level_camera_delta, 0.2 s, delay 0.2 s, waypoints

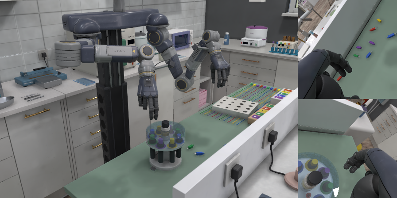R 5 443 953, 1 100 -1, 7 -1 -100, 60, tips 15 9 124, 24 84 125, 6 84 125, -10 40 65, -22 39 59. L 327 429 1256, 0 100 0, -28 0 96, 46, tips 15 -16 125, 24 -77 126, 6 -77 126, -10 -40 66, -21 -39 60. Base. Camera 677, -1 38 93, 100 2 0

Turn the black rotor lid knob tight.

R437442492501500500501t500500500i500500500m500500500r500500500l500500500 L500500500500500500501t500500500i500501500m500500500r500500499l500500500 B500500500
